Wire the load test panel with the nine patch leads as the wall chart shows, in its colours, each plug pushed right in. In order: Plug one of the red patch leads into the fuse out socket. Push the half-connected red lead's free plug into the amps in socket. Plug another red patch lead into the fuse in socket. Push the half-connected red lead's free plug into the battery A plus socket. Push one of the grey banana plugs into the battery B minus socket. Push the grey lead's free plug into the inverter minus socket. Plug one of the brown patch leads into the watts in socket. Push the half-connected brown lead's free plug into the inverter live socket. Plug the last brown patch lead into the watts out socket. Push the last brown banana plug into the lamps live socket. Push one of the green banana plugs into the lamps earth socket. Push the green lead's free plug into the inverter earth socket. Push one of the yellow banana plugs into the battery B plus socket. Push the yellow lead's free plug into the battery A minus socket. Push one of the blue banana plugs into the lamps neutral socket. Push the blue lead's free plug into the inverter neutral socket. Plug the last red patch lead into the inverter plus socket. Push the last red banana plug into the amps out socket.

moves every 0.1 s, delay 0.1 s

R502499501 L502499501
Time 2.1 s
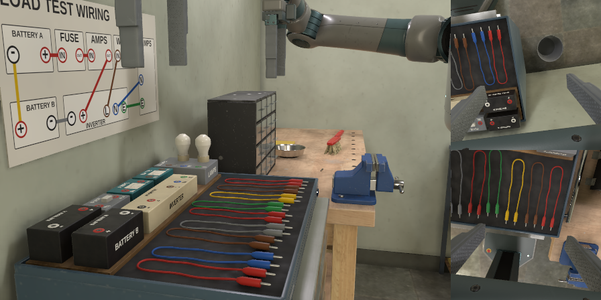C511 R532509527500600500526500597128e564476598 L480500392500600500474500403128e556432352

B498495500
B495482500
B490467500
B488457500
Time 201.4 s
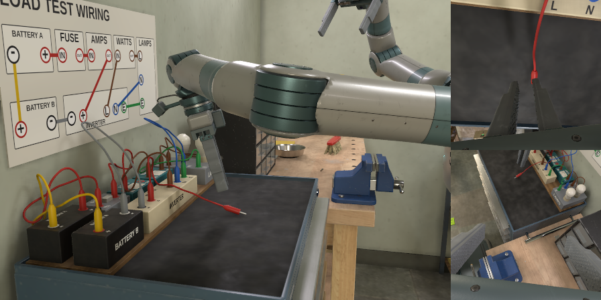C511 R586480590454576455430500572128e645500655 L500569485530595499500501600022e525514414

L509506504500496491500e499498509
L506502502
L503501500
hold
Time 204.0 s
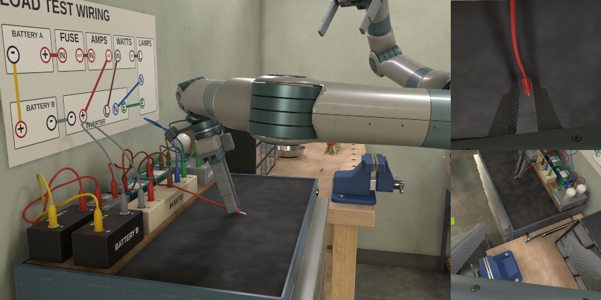C511 R586480590454576455430500572128e645500655 L505582488530595496513500599022e524517415

hold
hold
hold
hold
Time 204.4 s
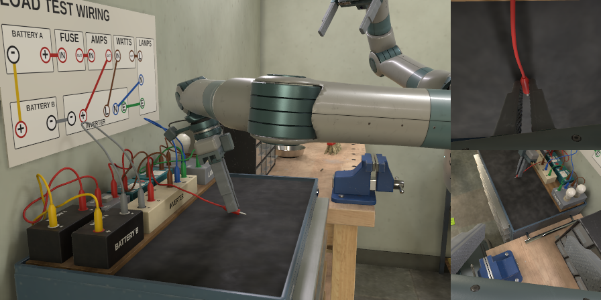C511 R586480590454576455430500572128e645500655 L505582488530595495513501599012e524517415

hold
L501496499
L501490499500500501500
L498481500500502503500
L495472500501504506500
L490462501502508511500
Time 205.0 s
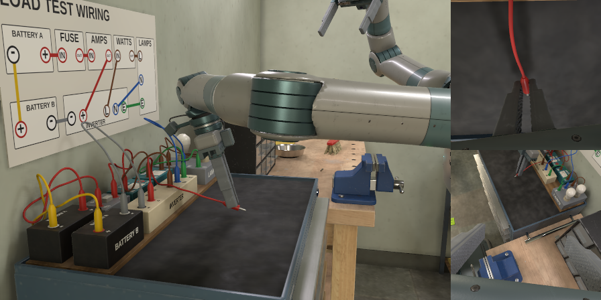C511 R586480590454576455430500572128e645500655 L504578488528596495514501599012e524515415

L486455502503511516500
L480448505505514521500
L476446507507516524500
L472447508509518526500e510472485
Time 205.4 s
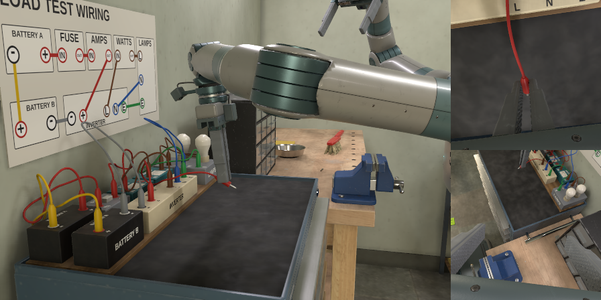C511 R586480590454576455430500572128e645500655 L499563490509600497527501596012e526506414

L468451510511519527500e510478481
L463458513513520527500e509488479
L457467516515519526500
L451478519517519525500
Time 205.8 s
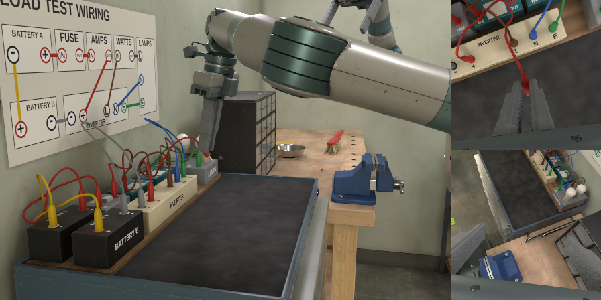C511 R587480590454576455430500572128e645500655 L488547494478597511548501588012e529498409

L448488521518519524500
L449499521519520523500
L453509520520519523500
L460520518520518521500
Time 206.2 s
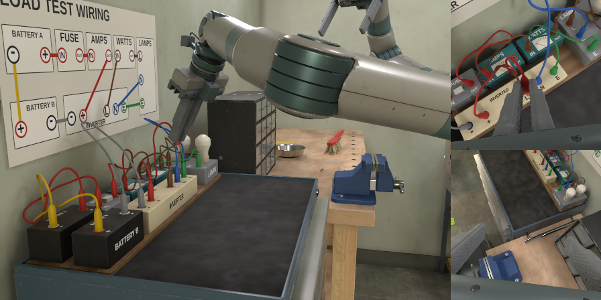C511 R586480590454576455430500572128e645500655 L470543501459584537567500575012e530504401

L467529515520516518500
L474534512517513514500e504547481
Re501499500 L478535510513510510500
L480529510509507506500
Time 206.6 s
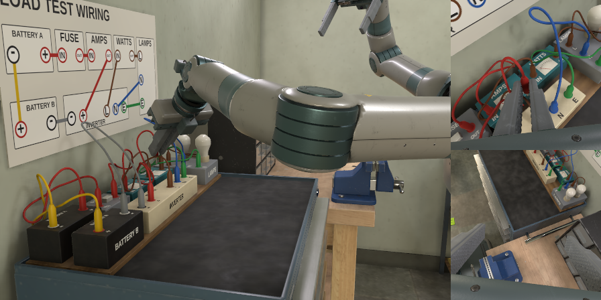C511 R586480590454576455430500572128e645500655 L458553507453564560579501561012e531521393

L480522509505504503500
L482513508
L485507506501500501500
L490503504
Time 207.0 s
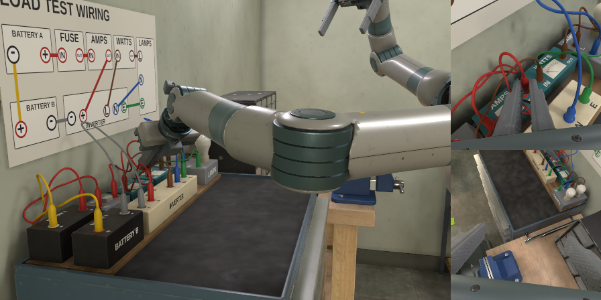C511 R586480590454576455430500572128e646500655 L452560510454559566582500557012e531528394

L493501502
L497499501
hold
hold
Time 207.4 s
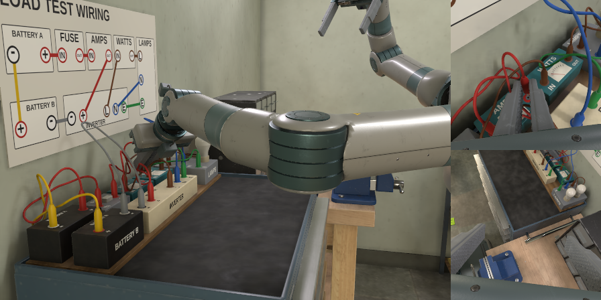C511 R586480590454576455430500572128e646500655 L449561511453558566582501557012e530529396

hold
hold
hold
L501498500
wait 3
L501501499
L501503499
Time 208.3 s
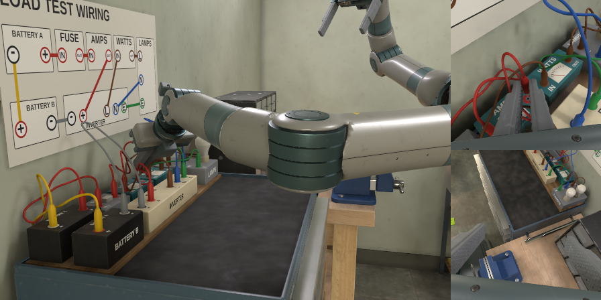C511 R586480590454576455430500572128e646500655 L449560511453558566582501557012e529529397

L501506499
L501509498
L501512498
L501514498
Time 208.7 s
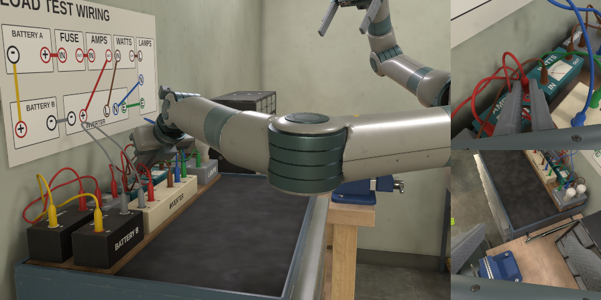C511 R586480590454576455430500572128e646500655 L449563511453558566582501557012e529530397

L501514499
L501515499
L501515499
L501514499
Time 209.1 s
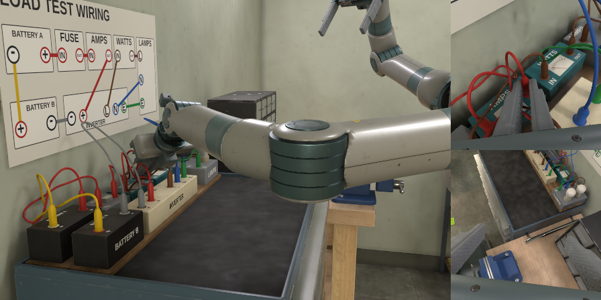C511 R587480590454576455430500572128e646500655 L449566511453557567582501558012e530532396

hold
hold
L501503499
L501498499
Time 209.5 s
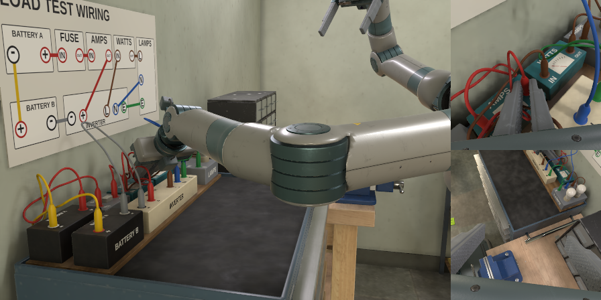C511 R587480590454576455430500572128e646500655 L449567511452557567582501557012e530533396

L501497500
hold
hold
hold
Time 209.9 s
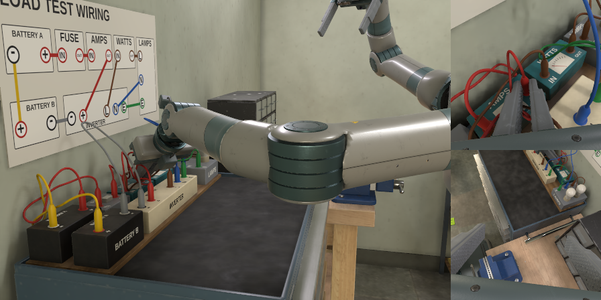C511 R586480590454576455430500572128e646500655 L449567511453559566582500557012e530533397

L502497499
L502497499500500500514
L502497499500500500510
hold
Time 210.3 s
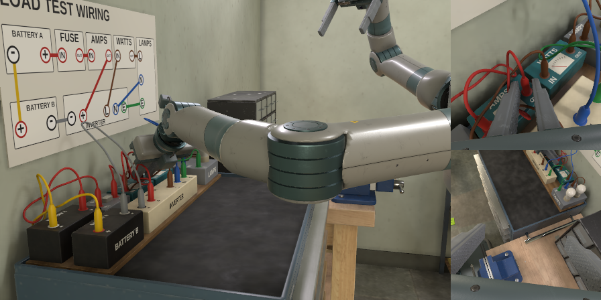C511 R586480590454576455430500572128e646500655 L449567511453559566582501558026e530532397

hold
L501498498
L503495496
L506488491
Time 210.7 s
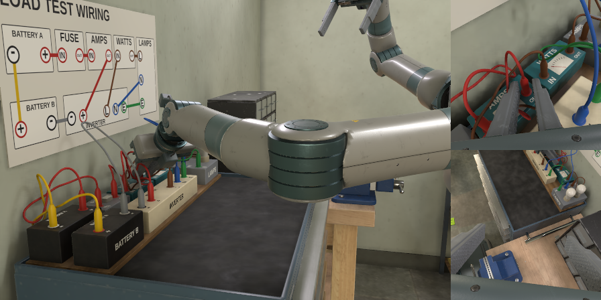C511 R586480590454576455430500572128e646500655 L449566511453559566582500558022e530532397

L510480485
L515471477
L521464470
L525459465501500500517
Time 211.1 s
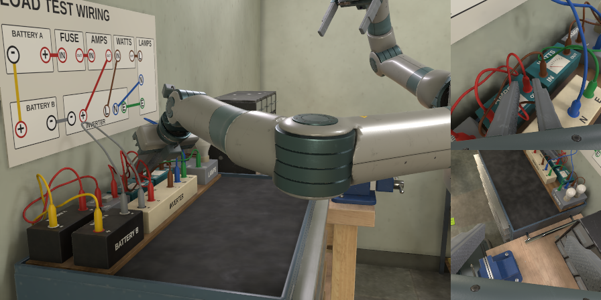C511 R586480590454576455430500572128e646500655 L452560506453559566582501558022e531530392

L528457461
L529456458500501500511e523480462
L531455457
L530457458500501500508
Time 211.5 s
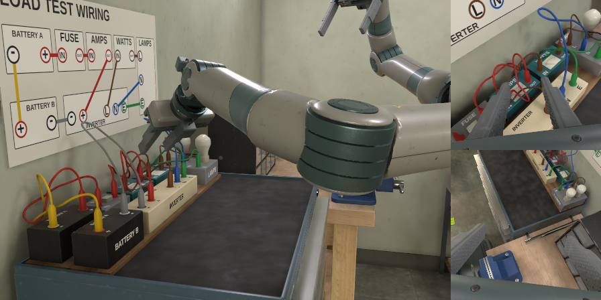C511 R586480590454576455430500572128e646500655 L462545493453558566582501558049e538524380

L527461462
L522467469500500499503
L516476477
L511485486
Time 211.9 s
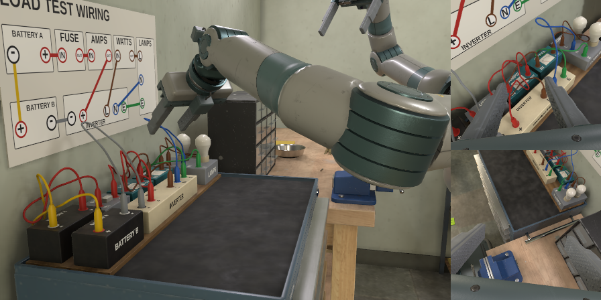C511 R586480590454576455430500572128e646500656 L470532480453558566582500558060e547519369

hold
hold
hold
hold
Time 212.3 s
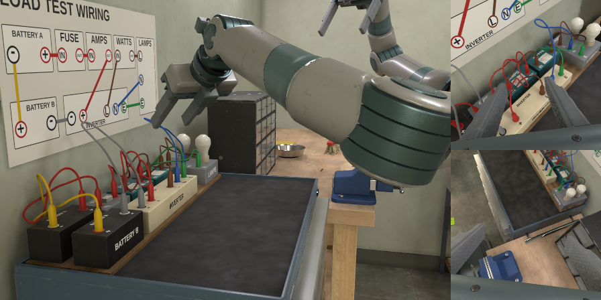C511 R586480590454577455430500572128e646500655 L472530478453558566582500558060e549517366

hold
hold
hold
hold
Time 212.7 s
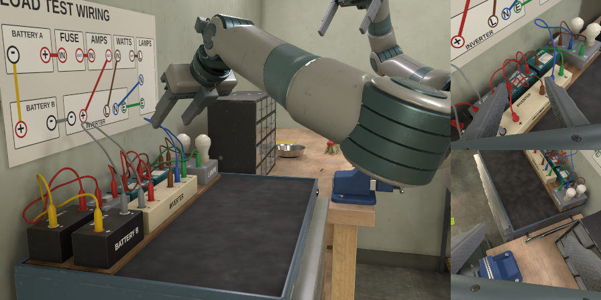C511 R586480590454577455430500572128e646500655 L472530478453558566582500558060e549517366

hold
hold
hold
hold
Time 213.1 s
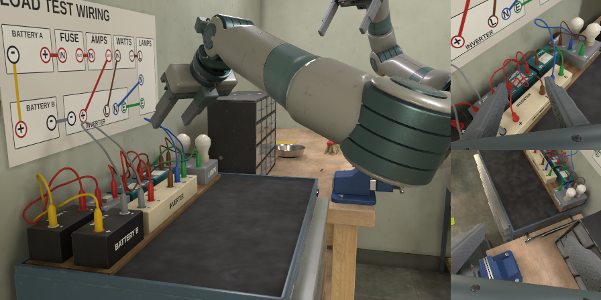C511 R586480590454577455430500572128e646500655 L472530478453558566582500558060e549517366

done
